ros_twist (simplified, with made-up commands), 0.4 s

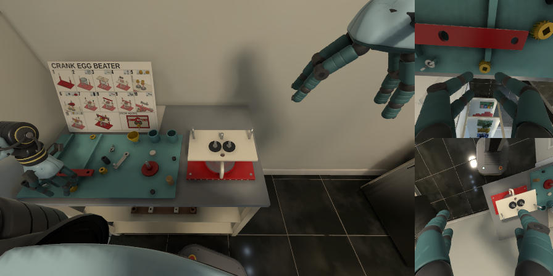R 403 -118 420, 0 0 -100, 0 100 0, 112, tips 19 -66 131, 19 66 131, -19 66 131, -19 -66 131. L 177 549 57, -23 -9 -97, 35 -94 0, 35, tips 18 26 131, 19 -25 131, -19 -25 131, -19 25 131. Base. Camera 124 25 586, 60 19 -78, 30 -95 0

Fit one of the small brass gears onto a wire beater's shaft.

right_twist: {linear: {x: 0.000, y: 0.000, z: 0.000}, angular: {x: 0.00, y: 0.00, z: 0.00}}
right_gripper: {position: 0.112}
right_thumb: {thumb_x: 0.000, thumb_y: 0.000, thumb_z: 0.000}
right_index: {index_x: 0.000, index_y: 0.000, index_z: 0.000}
right_middle: {middle_x: 0.000, middle_y: 0.000, middle_z: 0.000}
right_ring: {ring_x: 0.000, ring_y: 0.000, ring_z: 0.000}
left_twist: {linear: {x: 0.002, y: -0.005, z: -0.054}, angular: {x: 0.00, y: -0.02, z: 0.02}}
left_gripper: {position: 0.035}
left_thumb: {thumb_x: 0.000, thumb_y: 0.000, thumb_z: 0.000}
left_index: {index_x: 0.000, index_y: 0.000, index_z: 0.000}
left_middle: {middle_x: 0.000, middle_y: 0.000, middle_z: 0.000}
left_ring: {ring_x: 0.000, ring_y: 0.000, ring_z: 0.000}
cmd_vel: {linear: {x: 0.000, y: 0.000}, angular: {z: 0.000}}
